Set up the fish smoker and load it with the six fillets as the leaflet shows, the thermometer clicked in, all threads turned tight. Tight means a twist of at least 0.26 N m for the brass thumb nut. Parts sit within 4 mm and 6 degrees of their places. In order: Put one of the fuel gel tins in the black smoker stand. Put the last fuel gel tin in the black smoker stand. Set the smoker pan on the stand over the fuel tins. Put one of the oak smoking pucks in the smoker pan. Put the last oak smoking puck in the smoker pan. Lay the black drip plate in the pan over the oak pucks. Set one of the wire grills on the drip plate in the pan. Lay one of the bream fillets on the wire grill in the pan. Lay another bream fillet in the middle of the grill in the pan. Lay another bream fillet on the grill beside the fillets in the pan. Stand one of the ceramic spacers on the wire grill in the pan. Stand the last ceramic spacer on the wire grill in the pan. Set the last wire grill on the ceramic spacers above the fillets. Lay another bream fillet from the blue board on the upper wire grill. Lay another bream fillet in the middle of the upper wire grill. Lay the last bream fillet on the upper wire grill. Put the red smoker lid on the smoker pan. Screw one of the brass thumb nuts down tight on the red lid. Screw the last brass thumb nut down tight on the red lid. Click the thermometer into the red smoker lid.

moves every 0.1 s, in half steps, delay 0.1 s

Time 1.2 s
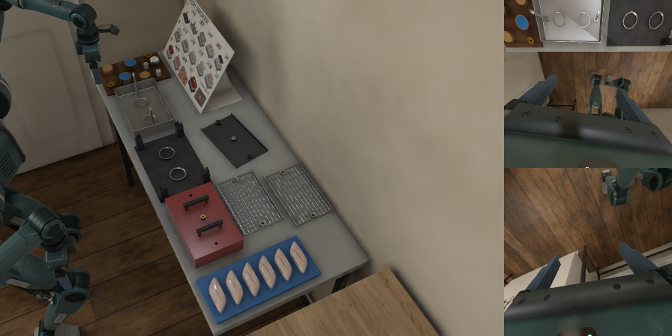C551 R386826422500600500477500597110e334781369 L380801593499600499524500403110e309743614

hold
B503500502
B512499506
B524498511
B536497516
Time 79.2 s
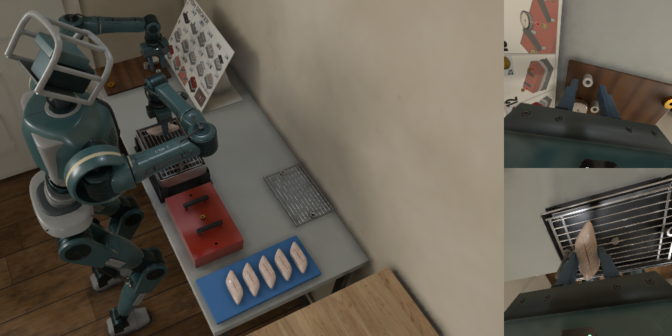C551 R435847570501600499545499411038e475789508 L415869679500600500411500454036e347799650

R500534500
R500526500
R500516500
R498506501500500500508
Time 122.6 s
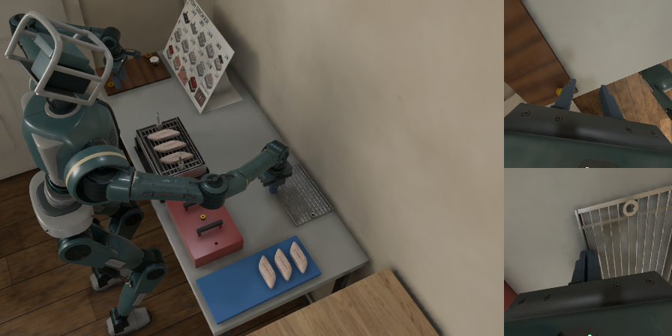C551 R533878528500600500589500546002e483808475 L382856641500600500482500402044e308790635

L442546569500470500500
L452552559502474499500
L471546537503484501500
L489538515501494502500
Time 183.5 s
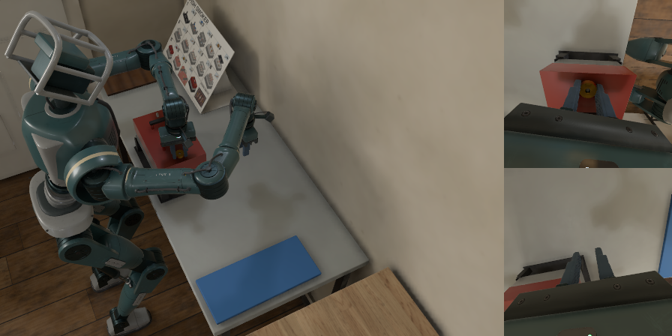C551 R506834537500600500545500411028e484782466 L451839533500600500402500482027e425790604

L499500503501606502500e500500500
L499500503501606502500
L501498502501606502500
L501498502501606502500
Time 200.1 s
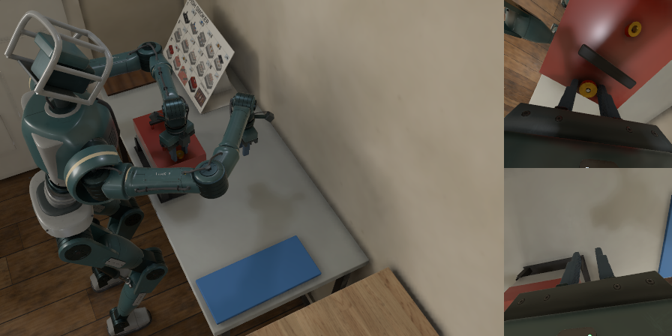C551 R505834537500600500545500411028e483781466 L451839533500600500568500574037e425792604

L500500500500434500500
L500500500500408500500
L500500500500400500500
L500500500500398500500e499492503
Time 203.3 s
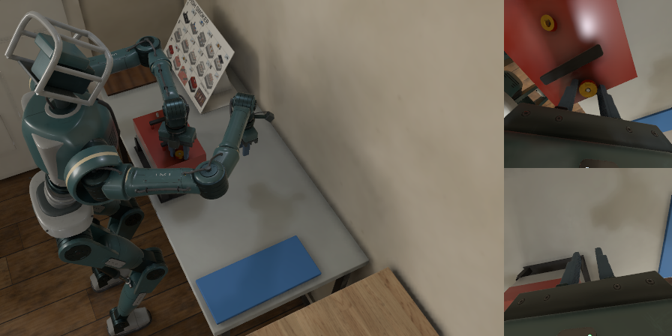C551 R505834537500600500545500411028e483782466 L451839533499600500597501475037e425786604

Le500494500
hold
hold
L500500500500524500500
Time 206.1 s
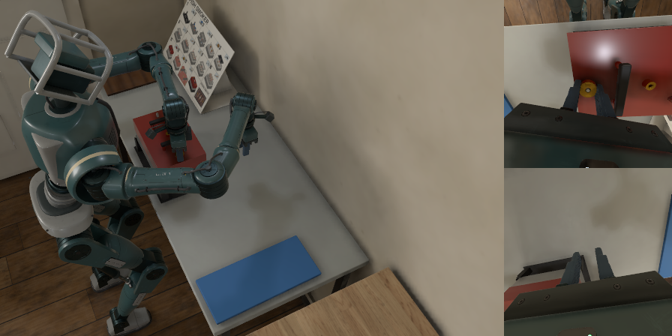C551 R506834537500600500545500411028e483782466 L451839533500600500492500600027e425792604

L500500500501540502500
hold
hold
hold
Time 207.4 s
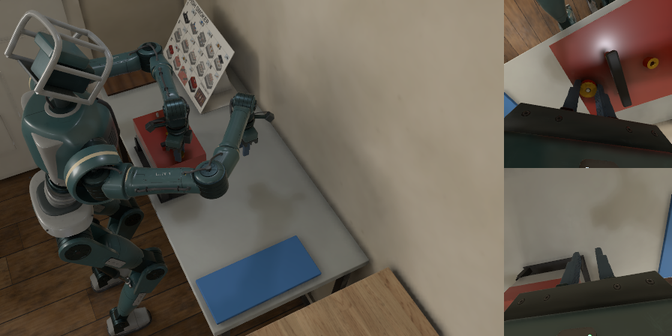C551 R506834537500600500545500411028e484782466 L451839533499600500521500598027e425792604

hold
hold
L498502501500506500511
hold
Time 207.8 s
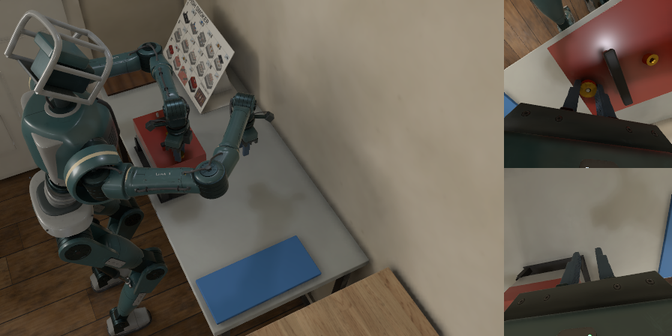C551 R505834537500600500545500411028e484782466 L451839533499600500525500597028e425792604

hold
hold
hold
hold
L501474502
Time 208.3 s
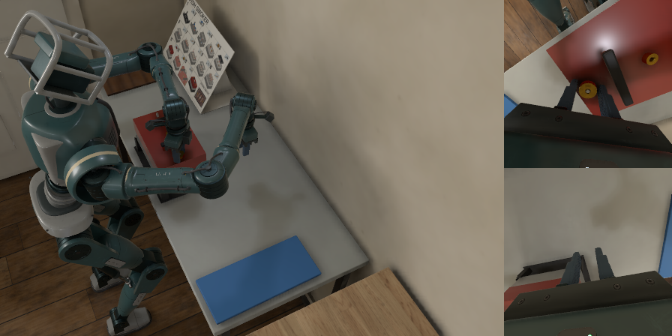C551 R505834537500600500545500411028e484782466 L451840533499600500527500596038e425792604

L500446504500498500500
L492430524500486500500
L486428548500474500506e475446541
L483448562500468500500e465452556
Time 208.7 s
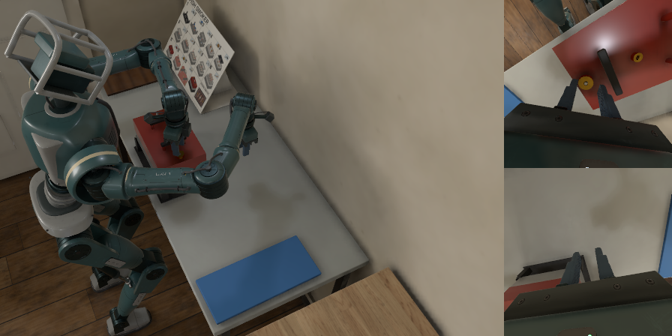C551 R506834537500600500545500411028e484782466 L450830536499600500522500597038e424787605

L481472569500466500500
L480490572500464500500
L478500572500462500500
L478504572501462502500
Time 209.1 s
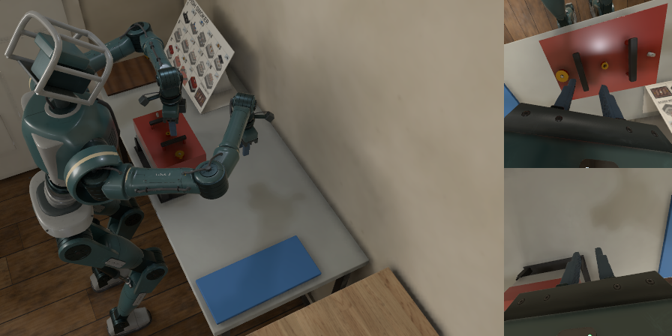C551 R506834537500600500545500411028e483782466 L446822551500600500497500600044e416781618

L480508572501464502500
L480514572500464500500
L481516573500462500500
L480516572501462502500e441506548
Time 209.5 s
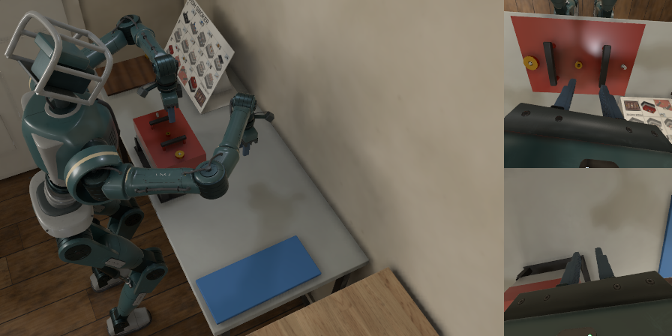C551 R506834537500600500545500411028e483782466 L442824567500600500468500595044e405784631

L480518572503464501500e440506544
L478518572502464499500e436512541
L478520572500464500500e433512538
L481518573500462500500
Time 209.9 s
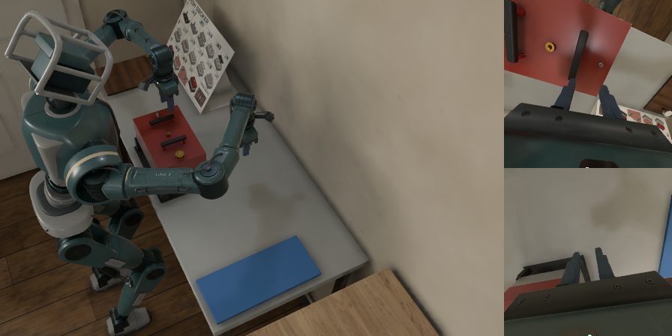C551 R506834537500600500545500411028e483782466 L437828582500600500443500582044e391786641

L480518572500462500500
L478518572501464502500
L478518572503464501500
L480518572502462499500
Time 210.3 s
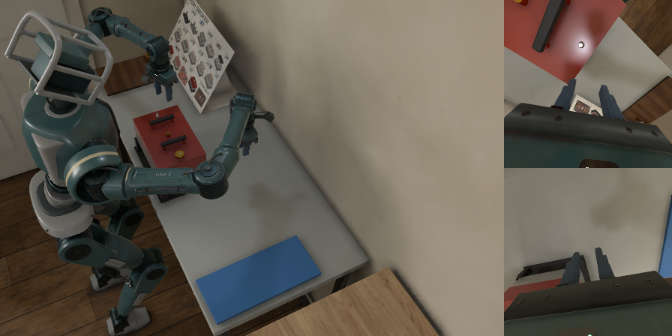C551 R506834537500600500545500411028e483782466 L432832598499600499422500562044e376789647

L480518572500462500500
L479518574500464500500
L479518574500464500500
L480518572501464502500
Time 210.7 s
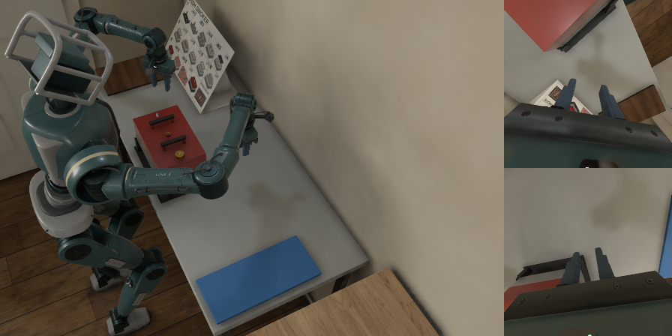C551 R506834537500600500545500411028e483782466 L428836614500600499407500538044e362791650

L480518572503464501500
L478518572502462499500
L478518572500462500500e455498500
L478518572500464500500
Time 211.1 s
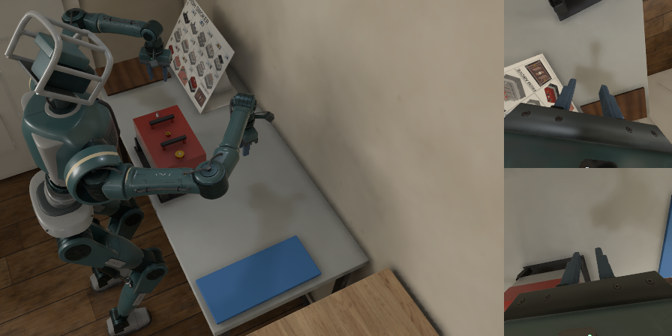C551 R506834537500600500545500411028e483782466 L423840630500600500400500510044e351793650

L480518572502464499500
L478518572502464499500
L480518572500462500500
L480518572500462500500
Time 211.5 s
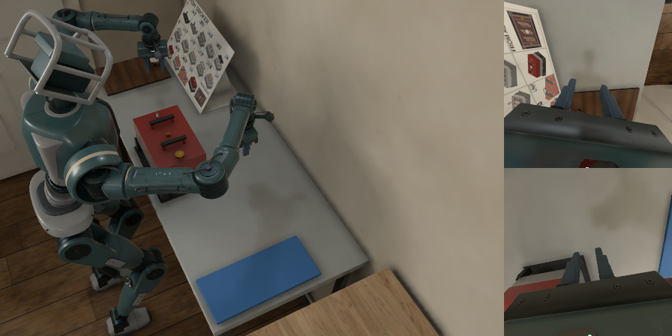C551 R506834537500600500545500411028e484781466 L418844646500600500402500482044e343793650

L477518570502464499500
L477518570502464499500
L480518572500462500500
L480518572500462500500
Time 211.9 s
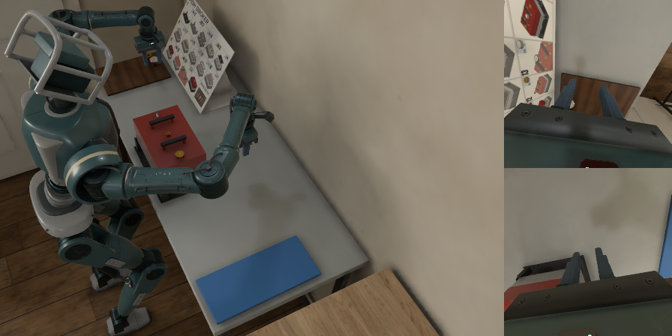C551 R505834537500600500545500411028e484781466 L414848662500600500411500455044e339794649

L480518572500464500500
L477518570502464499500
L477518570503464501500
L478520572500464500500
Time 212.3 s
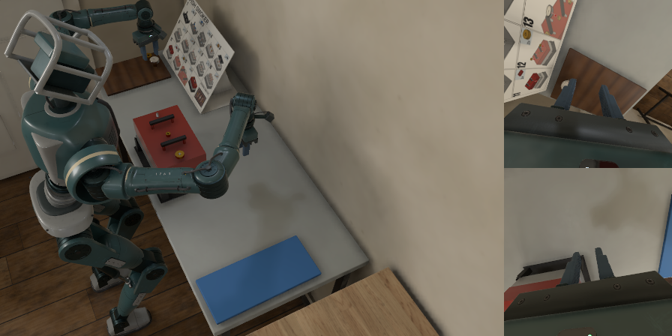C551 R506834537500600500545500411028e483781466 L409852678500600500427500431044e339795649

L480522572500462500500
L480528572502462499500e526502505
L481534569502464499500
L481544565502468499500
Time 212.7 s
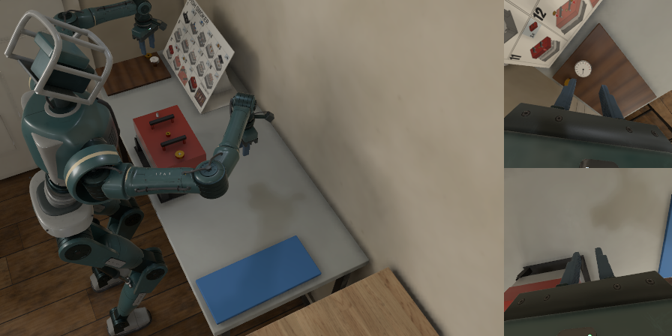C551 R505834537500600500545500411028e483782466 L405858694500600499450500413044e344796650

L482554556501472502500
L490552536501482502500
L497542514502492499500
L499524503
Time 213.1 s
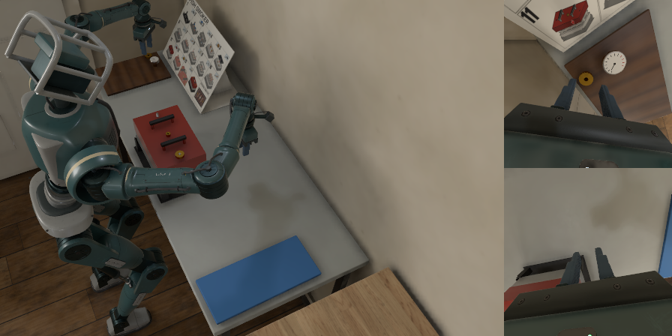C551 R506834537500600500545500411028e483782466 L401868706500600500469499405044e353800650

hold
hold
hold
L500512500
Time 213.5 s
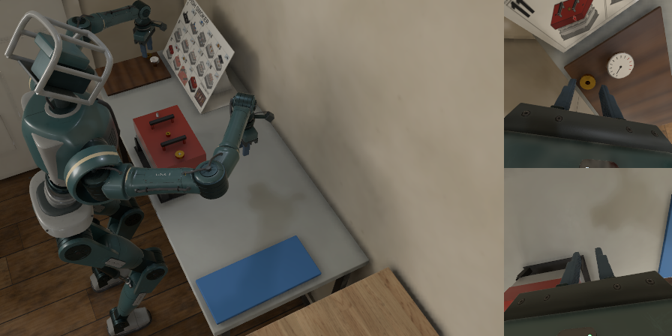C551 R506834537500600500545500411028e483782466 L401871706500600500470500405044e353801650

L503524501
L503526501
L500522500
L500514500
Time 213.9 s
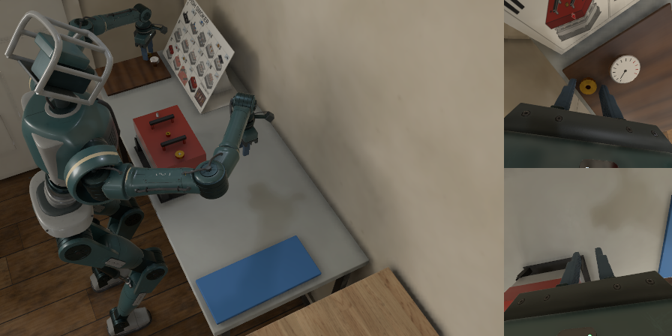C551 R506834537500600500545500411028e483782466 L401876706500600500470500405044e354803650

hold
hold
L500500500500500500460
L500500500500500500460
L500500500500500500460
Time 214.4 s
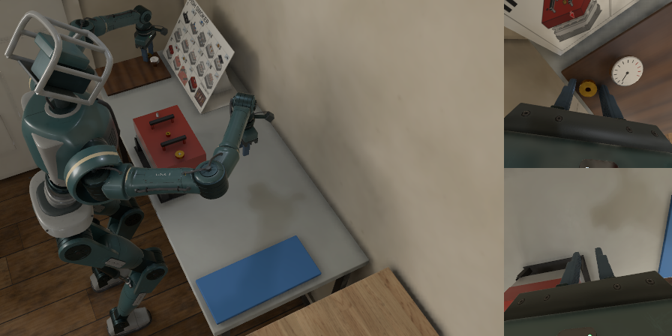C551 R505834537500600500545500411028e483782466 L401877706500600500470500405043e355804650

L500500500500500500467
hold
hold
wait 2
L499474498
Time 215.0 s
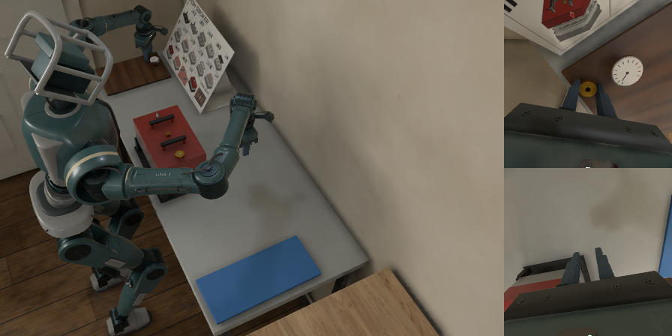C551 R505834537500600500545500411028e483782466 L401877706500600500470500405029e355804650

L501448491500496500500
L507430467500486500500
L513424444500476500500
L517432425500468500500
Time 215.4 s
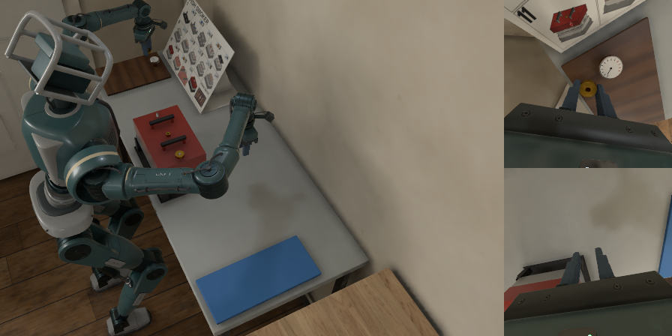C551 R506834537500600500545500411028e483782466 L402865702500600501477501403029e350800650

L518446416498464501500
L520458416498462501500e467478497
L520464416498462501500e474484495
L521470413497462499500
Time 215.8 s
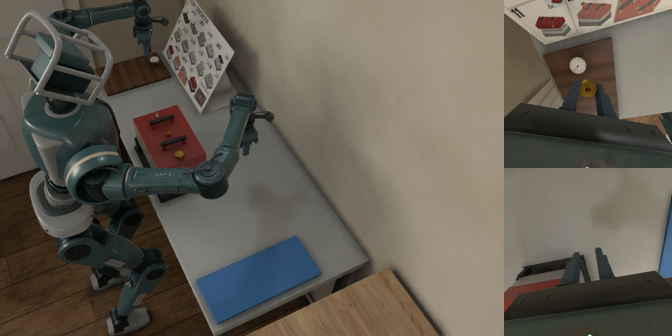C551 R506834537500600500545500411028e483782466 L406854684500600501504501400029e340795649

L518474412497462499500
L519476414500462500500
L519478414500462500500
L521478413497464499500
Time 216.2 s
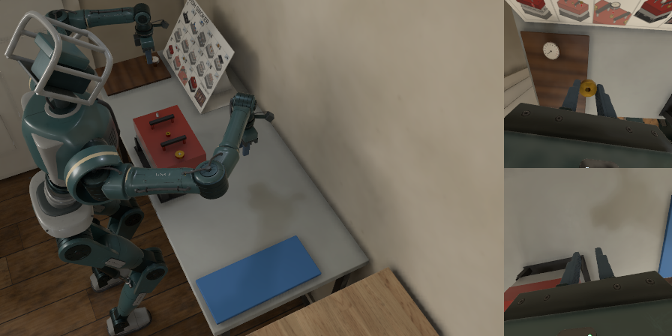C551 R505834537500600500545500411028e483782466 L410848665500600501532501405029e336794649

L521478413497464499500
L521478413498462501500
L519478414500462500500
L519478414500462500500e528492507
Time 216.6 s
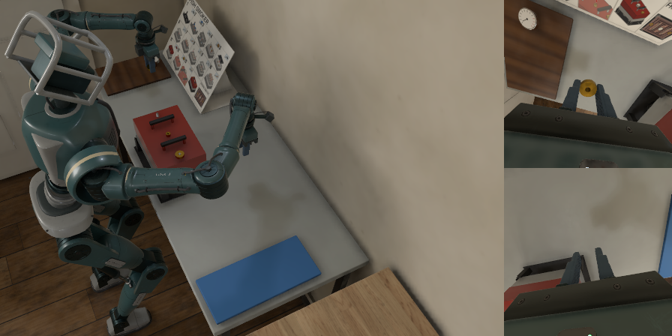C551 R505834537500600500545500411028e483782466 L414843646500600501557501418029e339793649

L519478414498462501500e534490506
L519478414497462499500e540494504
L520478416499462498500e546494502
L520478416500462500500e554488501
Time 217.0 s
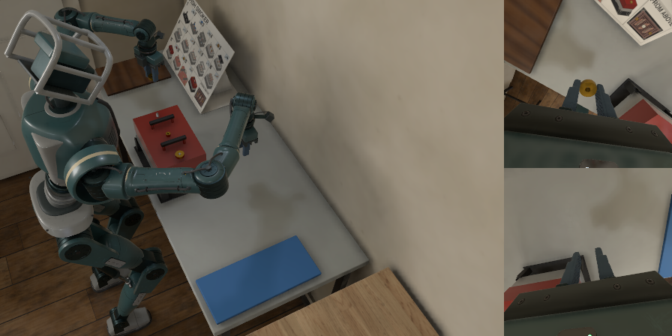C551 R506834537500600500545500411028e483782466 L418838627500600501578501437029e346792650

L519478414498462501500
L519478414498462501500
L519478414500462500500
L519478414499462498500
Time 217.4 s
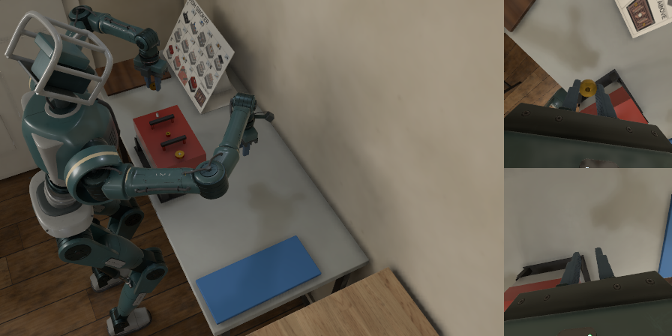C551 R505834537500600500545500411028e483782466 L422834608499600501593501462029e359790650

L519478414499462498500
L517478419498464501500
L515480426498468501500
L512486442497474499500e553478476
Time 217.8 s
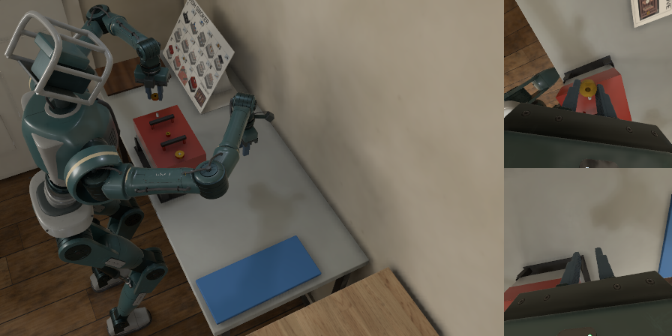C551 R506834537500600500545500411028e483782466 L426829590499600501599501488029e377786647

L509490460499482498500
L504494482
L502498495500498500500
hold
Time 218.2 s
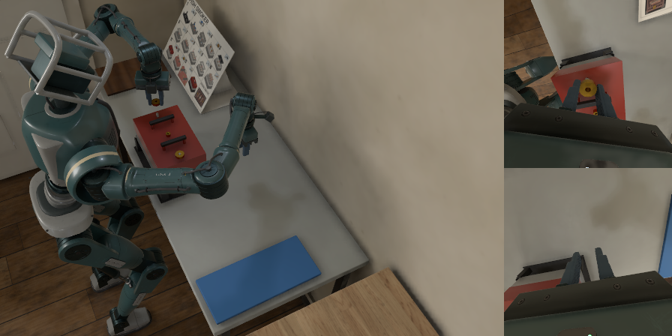C551 R506834537500600500545500411028e483782466 L428827582499600501600501499029e385783643

hold
L499512496
L499524492
L500530489
L502530489
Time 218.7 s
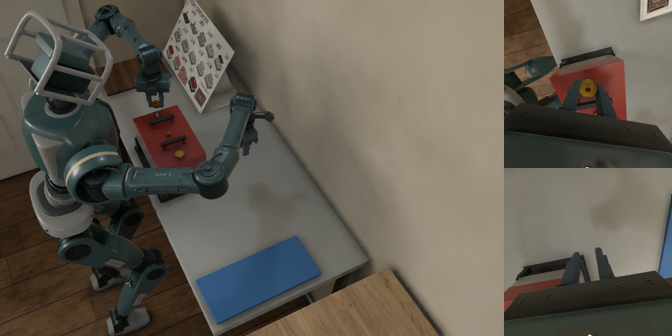C551 R505834537500600500545500411028e483782466 L427830582499600501600501499029e386784643

L500524494
L499518498
L500514500
L500512500
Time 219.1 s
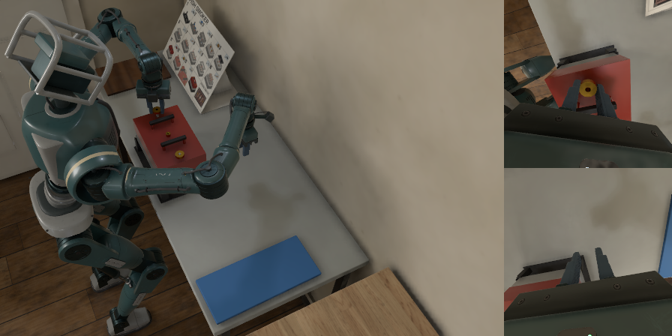C551 R506834537500600500545500411028e483782466 L428835580499600500600501499029e387786643

L500508500
hold
hold
hold
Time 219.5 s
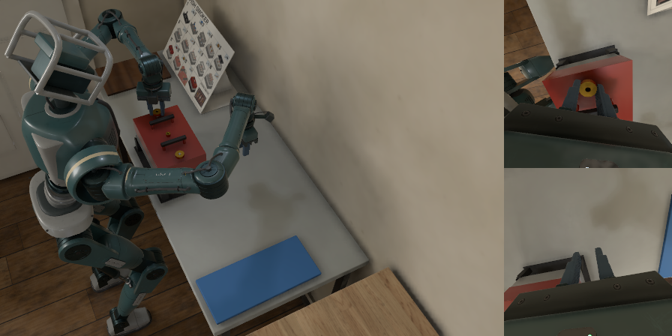C551 R506834537500600500545500411028e483782466 L428837580499600500600501499029e387787643

L500506500
L500512500500506500500
L500510500498544501500
L501506502500584500500
L501506502500604500500
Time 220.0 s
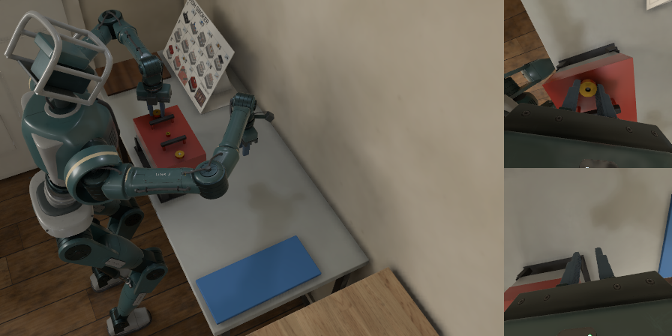C551 R505834537500600500545500411028e483782466 L428838580499600500599501486029e387788643

L501506502498608501500e498506501
L500506500500606500500
L500506500500606500500
L500506500498608501500
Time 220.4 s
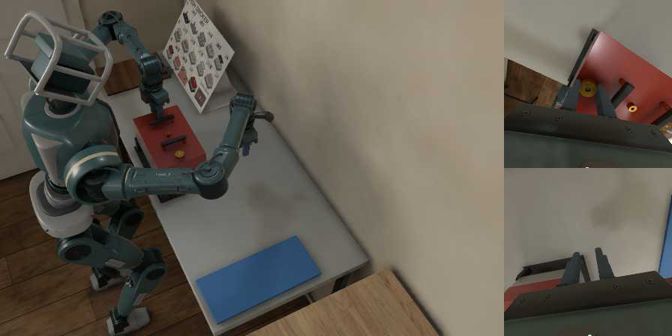C551 R505834537500600500545500411028e483782466 L427838580499600500560501420029e387790643

L502506499498608501500
L502506499499608503500e504504499
L502506499498608501500
L502506499498606501500
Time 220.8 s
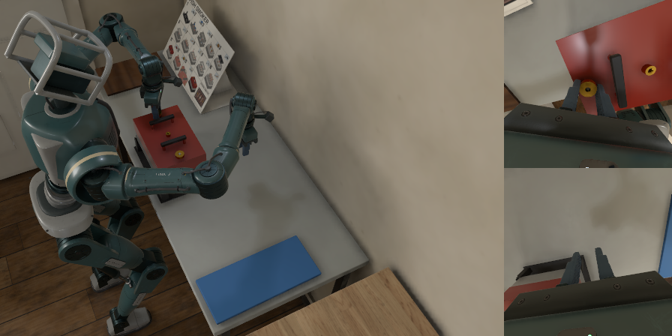C551 R505834537500600500545500411028e483782466 L427838580499600500483500401029e387791643

L500506500498608501500
L502504499498608501500
L502504499498606501500
L502504499498606501500e502500499
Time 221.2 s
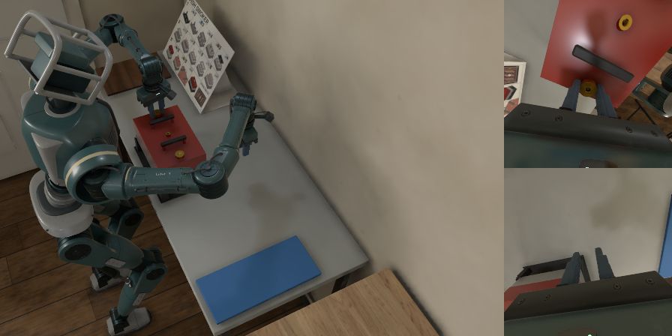C551 R505834537500600500545500411028e484782466 L428838580499600501417500444029e388792643

L500504500499608503500
L500504500499608503500
L500504500499608503500
L500504500499606503500
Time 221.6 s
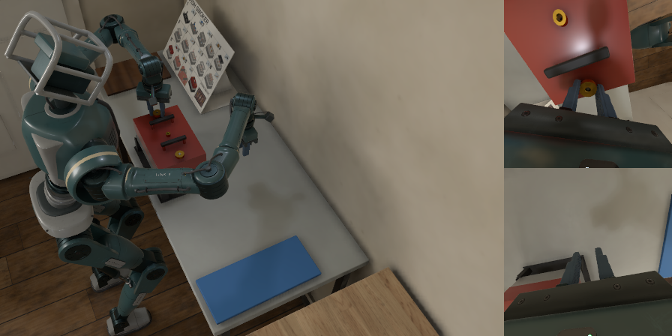C551 R505834537500600500545500411028e483782466 L428838580500600500402500521029e387793643

L500504500499608503500
L500504500501608502500
L500504500501606502500e501502502
L500504500501606502500
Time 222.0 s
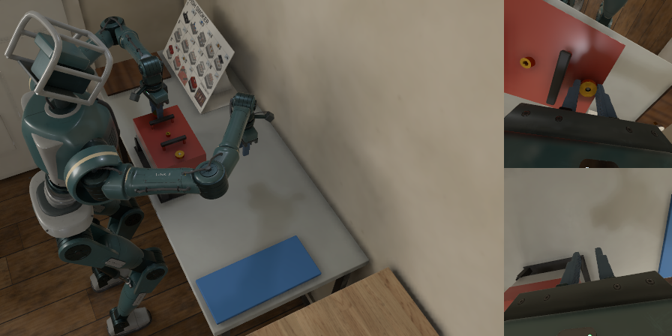C551 R505834537500600500545500411028e483782466 L428838580500600500447500585029e388795643

L500504500501608502500
L500504500501608502500
L500504500501600502500e502500499
L500504500501564502500
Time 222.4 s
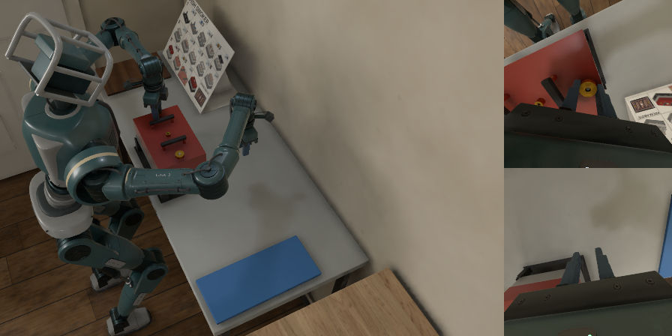C551 R505834537500600500545500411028e483782466 L428838580499600500524500597029e388796643

hold
hold
hold
L500504500500500500510
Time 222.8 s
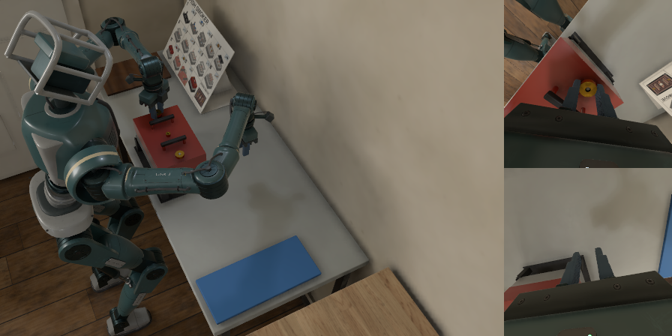C551 R505834537500600500545500411028e483782466 L428838580499600500550500586029e388795643

L500504500500500500508
hold
L500500500
L500500500500498500500
L500498500500486500500
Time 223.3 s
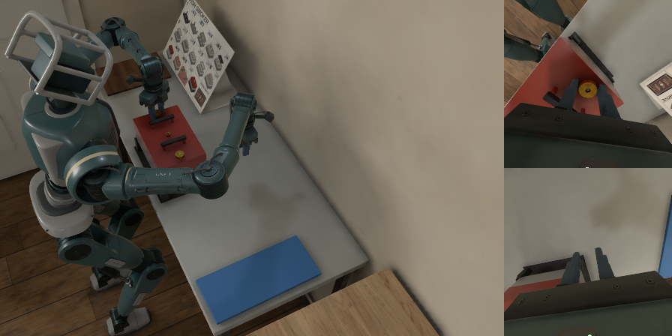C551 R505834537500600500545500411028e483782466 L428839580499600500550500586037e388796643

L500498500500470500500
L500498500500440500500
L500500500500412500500
L500500500500398500500
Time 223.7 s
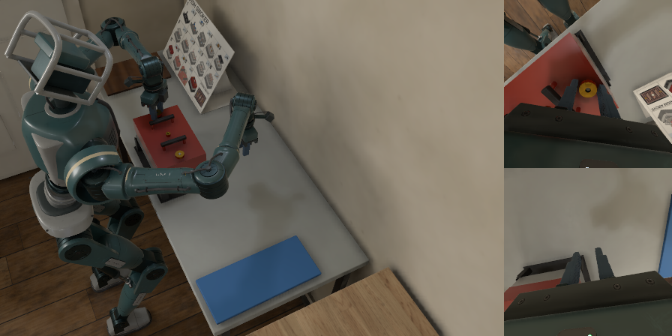C551 R506834537500600500545500411028e483782466 L428838580499600500527500596037e388796643

L500500500500396500500
L500500500502396499500e499490503
L500500500502396499500
L500500500500396500500
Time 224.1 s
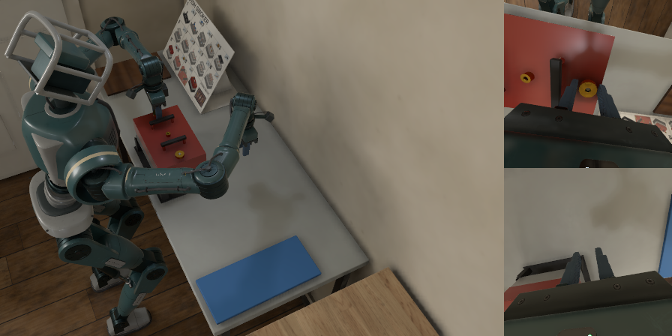C551 R505834537500600500545500411028e483782466 L428838580499600500451500587037e388795643

L500500500500398500500
L500500500500398500500
L500500500500396500500e500488500
L500500500500396500500
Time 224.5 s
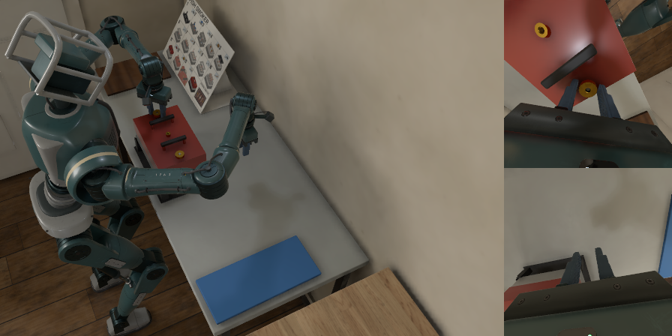C551 R505834537500600500545500411028e483782466 L428838580499600500404499528037e388794643

L500500500500396500500
L500502500501396502500
L500500500501396502500
L500500500502398499500
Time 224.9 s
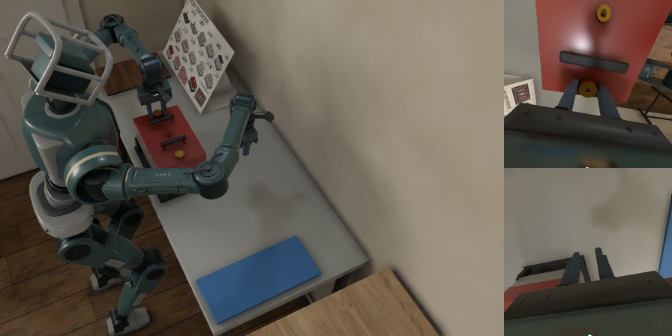C551 R505834537500600500545500411028e483782466 L428838580499600500413499451037e387793643

L500500500502398499500e500492500
L500500500500398500500
L500500500500396500500
L500500500500396500500
